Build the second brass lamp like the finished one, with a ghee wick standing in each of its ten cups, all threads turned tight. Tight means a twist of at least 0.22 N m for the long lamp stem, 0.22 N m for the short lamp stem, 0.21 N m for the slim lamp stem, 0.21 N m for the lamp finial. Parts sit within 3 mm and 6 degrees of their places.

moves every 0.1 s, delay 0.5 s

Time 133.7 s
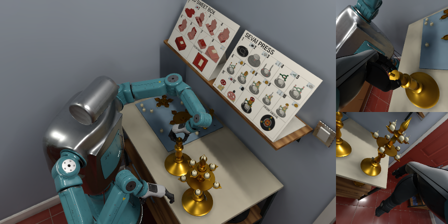C546 R486781390500600500599500511096t515488623i521606624m504606625e423778345 L513787476499600500595501470027t516475624i524433625m507433625e507739529

L500500500500459500500t501501500i500498500m500499500e496499529
L500500501500452500500t501502500i500498500m500498500
L500499501500450500500i500498500e489499543
L500499500500449500500
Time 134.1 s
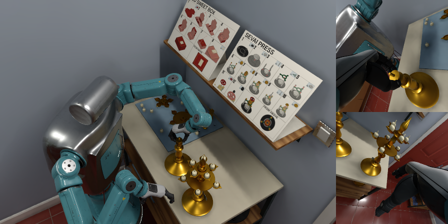C546 R486780390500600500599500511096t515488623i521606624m504606625e423778345 L513787477500600500597500476028t515476624i524433625m507432626e507739530

L500500500499449500500t500499500e482496544
L500500500499449500500t500499500i500499500m500499500
L500499500499449500500
Re500500499 L500500500499450500500m500499499e478491532
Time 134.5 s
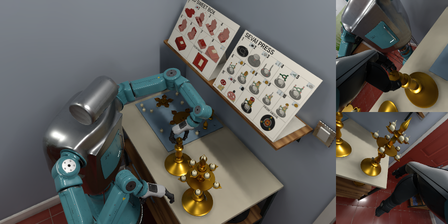C546 R486781390500600500599500511096t515488623i521606624m504606625e423778345 L513787477501600501592499540033t516478624i524430625m507430626e504739545

L500500500499451500500t499501500
L500500500499453500500
L499499500499456500500
L499499500499458500500
